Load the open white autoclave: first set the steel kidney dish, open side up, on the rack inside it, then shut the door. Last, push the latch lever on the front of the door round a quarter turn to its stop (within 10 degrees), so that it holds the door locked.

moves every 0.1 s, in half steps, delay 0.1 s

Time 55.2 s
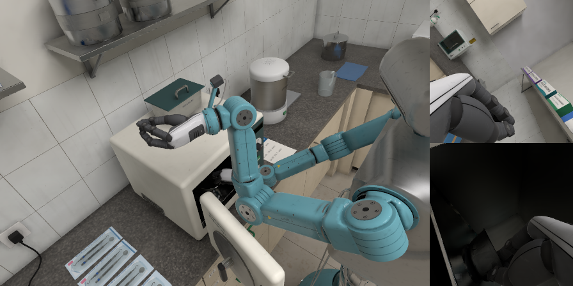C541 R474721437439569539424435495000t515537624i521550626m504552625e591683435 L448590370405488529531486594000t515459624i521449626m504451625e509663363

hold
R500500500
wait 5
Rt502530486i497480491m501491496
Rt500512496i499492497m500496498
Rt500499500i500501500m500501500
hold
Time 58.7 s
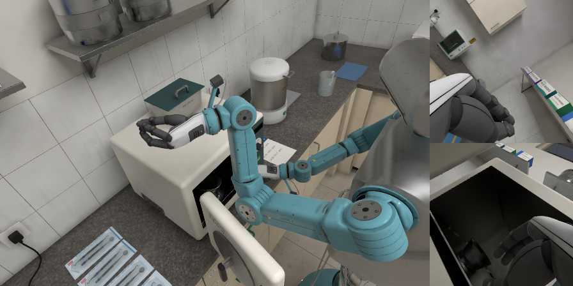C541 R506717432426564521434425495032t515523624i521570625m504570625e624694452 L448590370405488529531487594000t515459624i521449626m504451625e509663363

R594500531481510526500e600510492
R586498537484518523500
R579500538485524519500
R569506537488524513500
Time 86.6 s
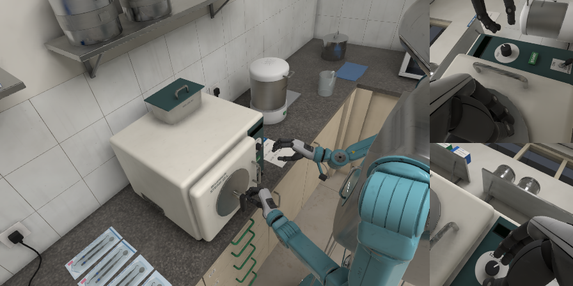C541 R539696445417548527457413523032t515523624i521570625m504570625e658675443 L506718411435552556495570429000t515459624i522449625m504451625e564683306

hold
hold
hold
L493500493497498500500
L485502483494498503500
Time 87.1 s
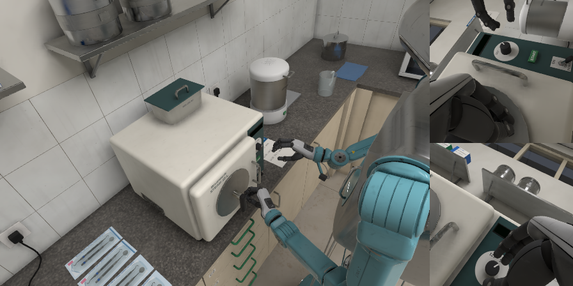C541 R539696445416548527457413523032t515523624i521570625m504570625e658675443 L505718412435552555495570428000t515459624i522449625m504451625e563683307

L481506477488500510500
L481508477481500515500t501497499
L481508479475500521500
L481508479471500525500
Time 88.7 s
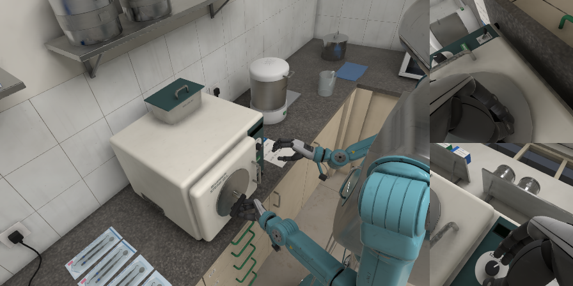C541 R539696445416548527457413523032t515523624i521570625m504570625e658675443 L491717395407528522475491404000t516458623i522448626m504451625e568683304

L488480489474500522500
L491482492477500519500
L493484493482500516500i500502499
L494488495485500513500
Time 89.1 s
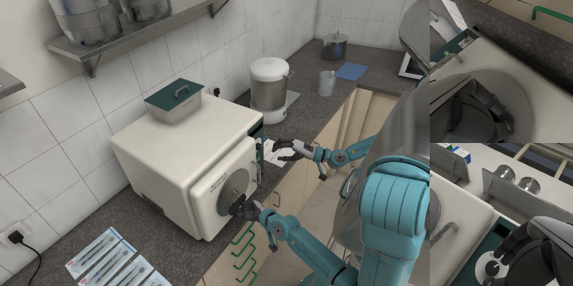C541 R539696445416548527457413523032t515523624i521570625m504570625e658675443 L489713393403517518478470407000t516458623i522448626m504451625e570683304

L496490496489500509500t499500500
L497492500493500504500
hold
hold
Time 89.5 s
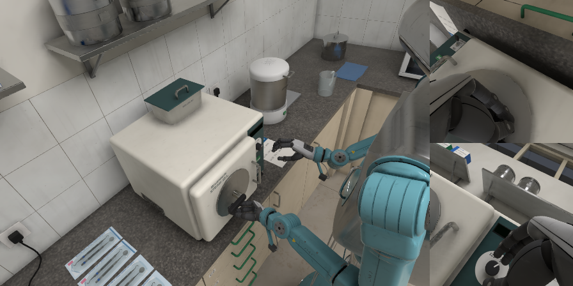C541 R539696445417548527457413523032t515523624i521570625m504570625e658675443 L489712392402513516480462410000t517458623i522448626m504451625e570683305

L504502496
L512510487501502499500t497507501i500495501m500493501
L529516472503506494500t498519502i500482502m500486501
L541520456505508491500t499525501i501474501m500474501
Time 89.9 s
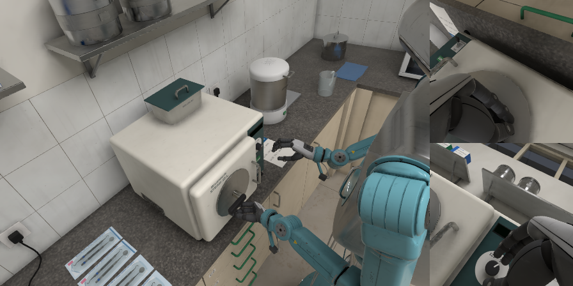C541 R539696445416548527457413523032t515523624i521570625m504570625e658675443 L490713391402513517479463409000t515461624i522445626m504447625e571682304

L546514445508510488500t500521500i499480500m500481500
L546508439509512487500t500512499i499489498m500485499
L538502442508512488500
L527498448507510490500t500501500m500497500
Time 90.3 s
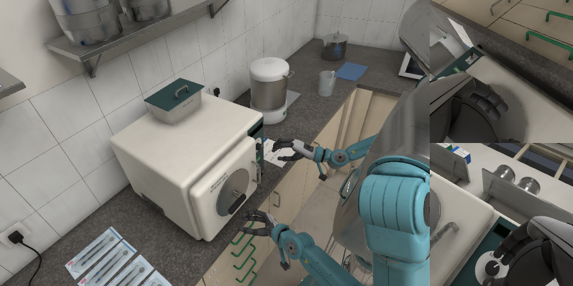C541 R539696445416548527457413523032t515523624i521570625m504570625e658675443 L499715381405519525470470409045t514484624i522423627m504426625e573678289

L516496463504506493500
L509498478504504496500t501499500i500501500
L504498490
hold
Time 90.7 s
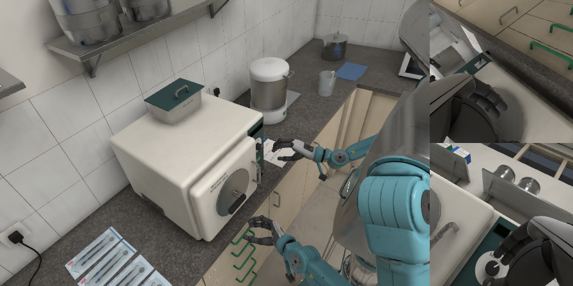C541 R539696445416548527457413523032t515523624i521570625m504570625e658675443 L503715373408523531464475410048t515485624i522422626m504422625e572672279

hold
hold
hold
hold
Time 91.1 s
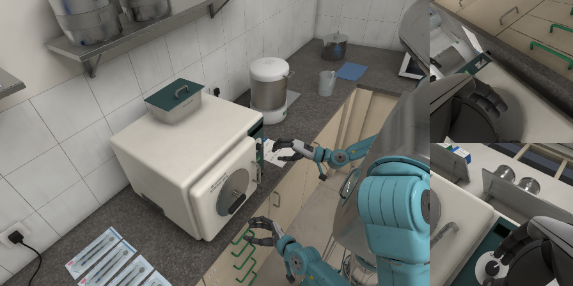C541 R539696445416548527457413523032t515523624i521570625m504570625e658675443 L503715373408523531464475410047t515484624i522422626m504422625e572672278

hold
hold
hold
hold
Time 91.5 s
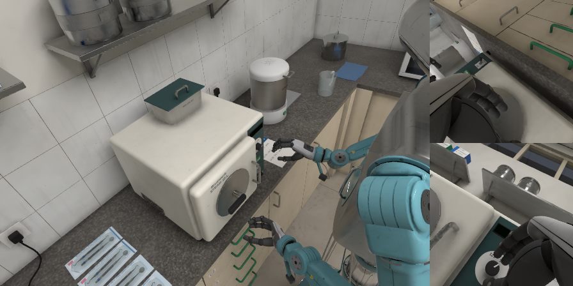C541 R539696445416548527457413523032t515523624i521570625m504570625e658675443 L503715373408523531464475410047t515484624i522422626m504422625e572672278

done
